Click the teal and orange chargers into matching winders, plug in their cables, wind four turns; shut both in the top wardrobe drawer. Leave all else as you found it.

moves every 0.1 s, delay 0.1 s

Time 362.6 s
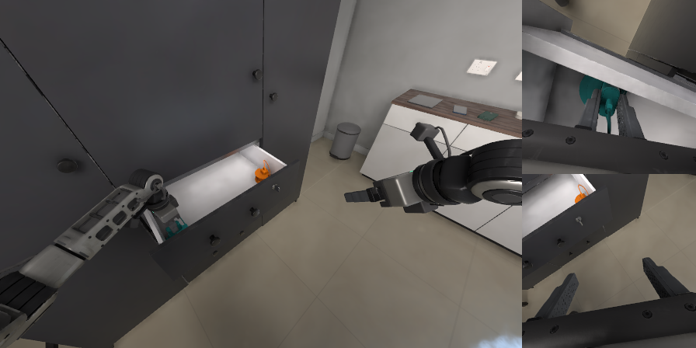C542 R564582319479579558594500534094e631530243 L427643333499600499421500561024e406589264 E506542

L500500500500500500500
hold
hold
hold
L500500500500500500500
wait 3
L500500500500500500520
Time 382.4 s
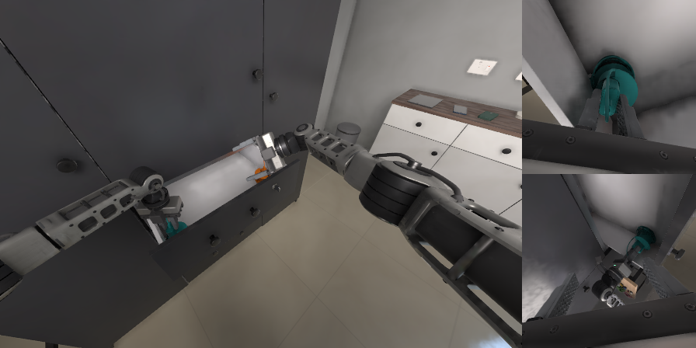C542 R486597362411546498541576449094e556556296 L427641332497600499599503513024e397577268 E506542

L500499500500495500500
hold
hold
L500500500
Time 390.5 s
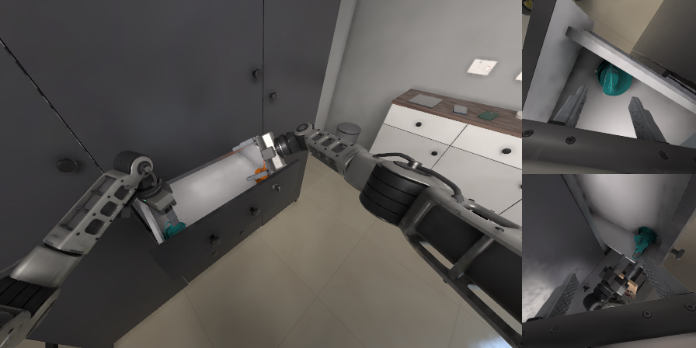C542 R486597362411546498540576449094e556556296 L430625330503600500414503551077e407589264 E506542

L500496501501544500500
L500500500501553500500e481480503
L500500500501555499500
L500500500502555499500
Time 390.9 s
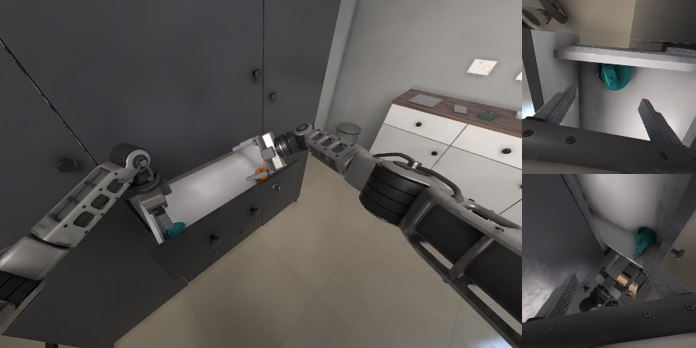C542 R486597362411546498540576449094e556556296 L430622330502600499452502588091e401583266 E506542

L500501500502555499500
L500500500502555500500
L500500500502555500500
L500500500502556499500
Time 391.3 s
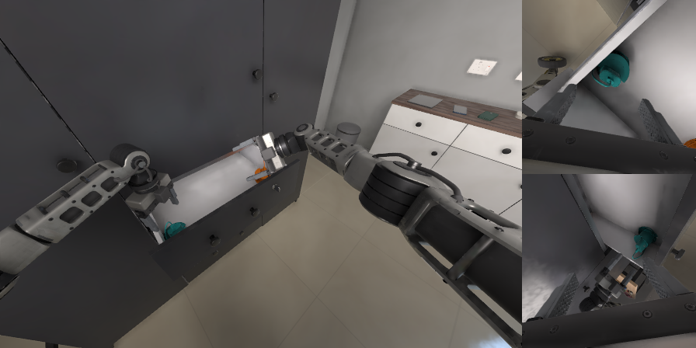C542 R486597362411546498540576449094e556556296 L430622330503600499522500597091e396577267 E506542

L500500500501556499500
L500499500501555500500
L500500500502555500500
L500500500502555499500
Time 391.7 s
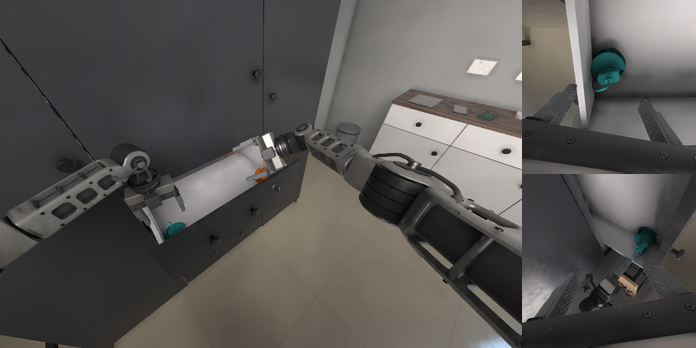C542 R486597362411546498540576449094e556556296 L430622330503600499587498549091e394572268 E506542

L500500500501555499500
L499500500502555500500
L500500500502552500500
L501500500501533499500
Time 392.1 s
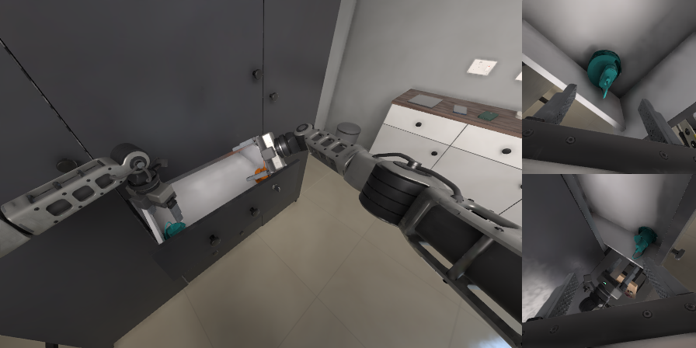C542 R486597362411546498540576449094e556556296 L430622330503600499591497460091e392568268 E506542

L500500500
L499500500500501500500
hold
L500500500500503500500
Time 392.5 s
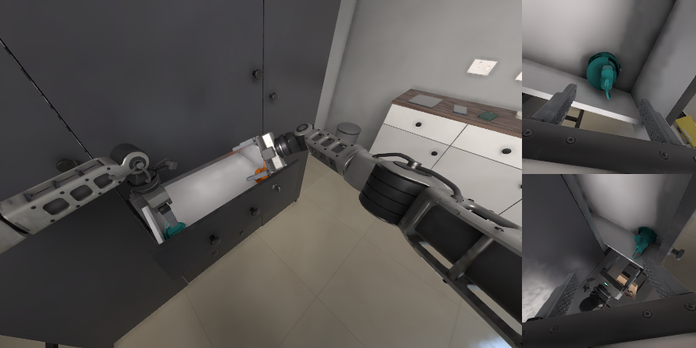C542 R486597362411546498540576449094e556556296 L430622330503600499576497435091e391567269 E506542

L500500500501521500500
L500500500501541500500
L501500500501550500500
L500500500501551499500
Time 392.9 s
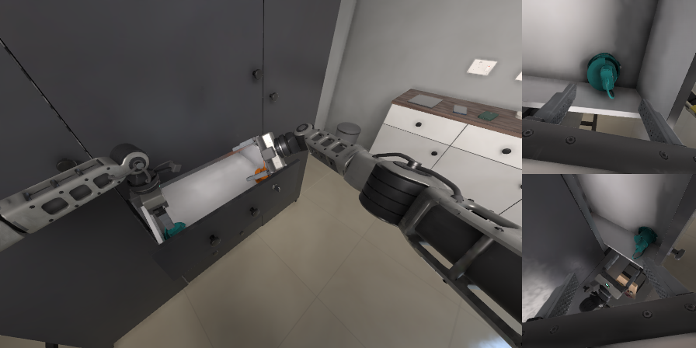C542 R486597362411546498540576449094e556556296 L430622330503600499552498415091e391566269 E506542

L500500500501551499500
L500500500502551500500
L500499500502551500500
L500500500501551499500
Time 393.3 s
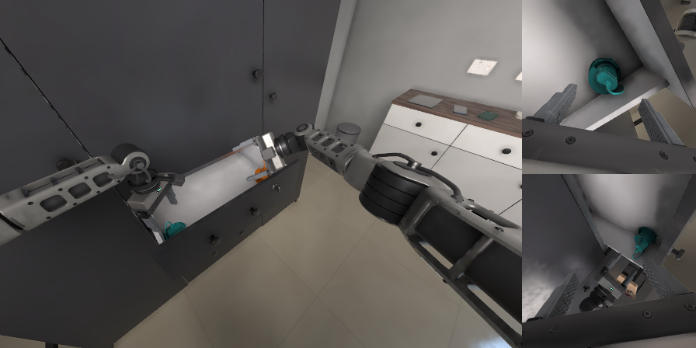C542 R486597362411546498540576449094e556556296 L430622330503600499479500402091e390564270 E506542

L500500500501551499500
L500500500502552500460
L500500500502552500460
L500500500501551500476
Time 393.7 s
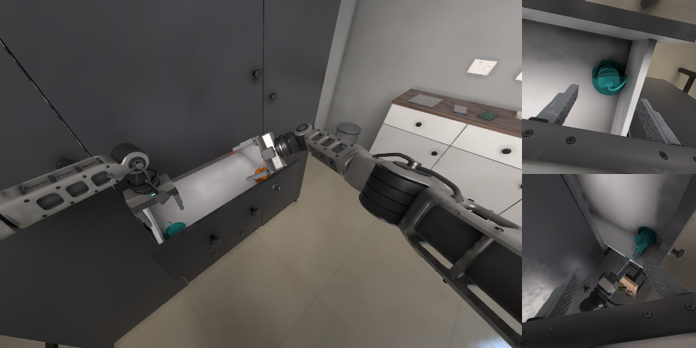C542 R486597362411546498540576449094e556556296 L430622330503600500417502445070e389562270 E506542

L500500500501551500500
L500502500501549499500
L499512500501534499500
L498524500501518499500
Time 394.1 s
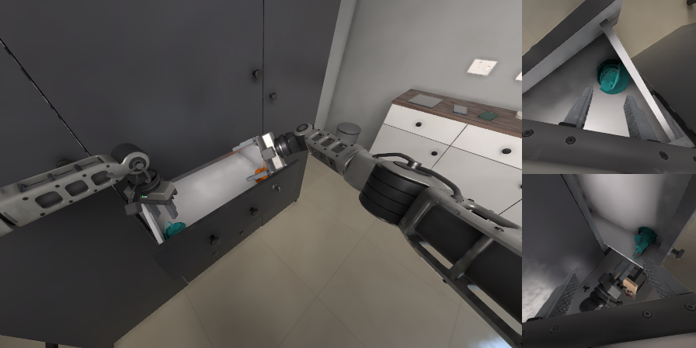C542 R486597362411546498540576449094e556556296 L430622330503600499401503517046e389560271 E506542

L499535500501509500500
L499540500501505500500
L500533500
L500523500
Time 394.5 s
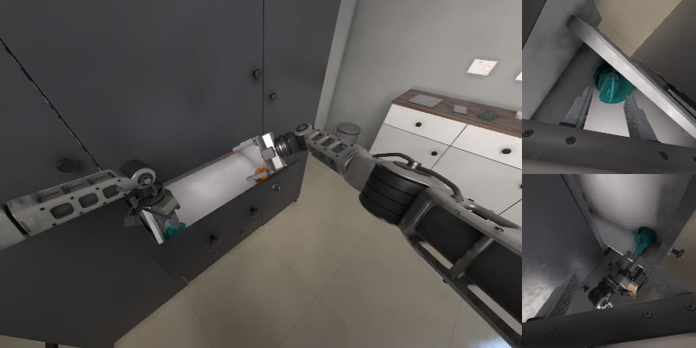C542 R486597362411546498541576449094e556556296 L430636330504600500407503535046e391565271 E506542

L500511501
hold
hold
L500500499500500500460
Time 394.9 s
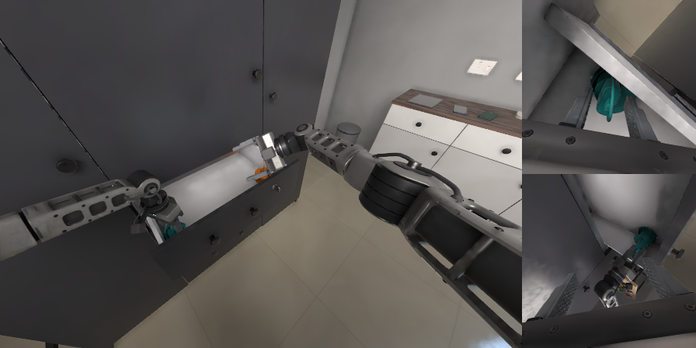C542 R486597362411546498540576449094e556556296 L430642330504600500407503536046e392567271 E506542

L500500500500500500460
L500500500500500500468
hold
hold
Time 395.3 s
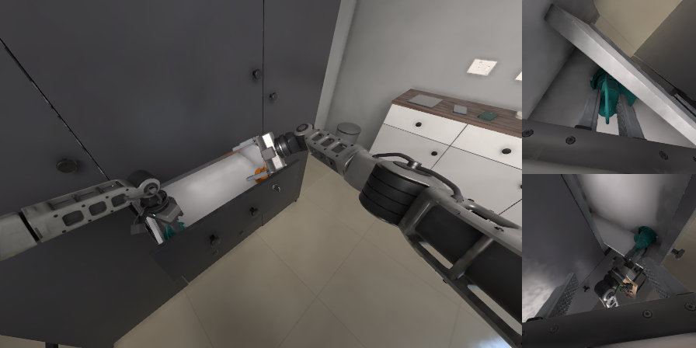C542 R486597362411546498540576449094e556556296 L430642330504600500407503536024e392567271 E506542

hold
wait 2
L501496500500497502500
L502494501500493504500e503503501
L503495502500487503500
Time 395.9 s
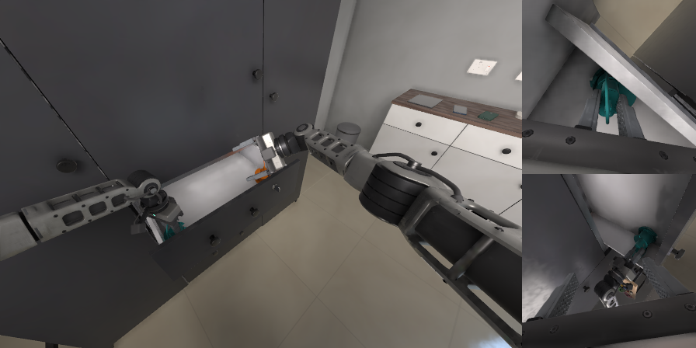C542 R486597362411546498541576449094e556556296 L430642330502600500406502534024e392567271 E506542

L502498501500481501500
L501498501500477500500
L501499501500475500500
L501500502500474500500
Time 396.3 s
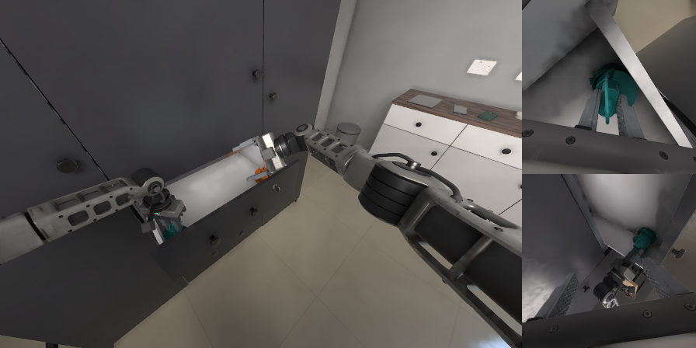C542 R486597362411546498540576449094e556556296 L431641331500600500400500508024e393569271 E506542

L500500502500473500500
L500499502500473500500
L500499501500474500500
L500499502501474500500
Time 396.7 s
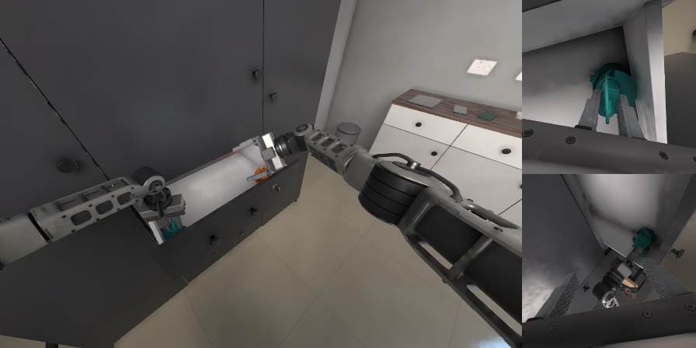C542 R486597362411546498540576449094e556556296 L431641331500600500404500474024e394570271 E506542

L500500502501473500500
L500500501500473500500
L500499501500474500500
L499499502500474500500
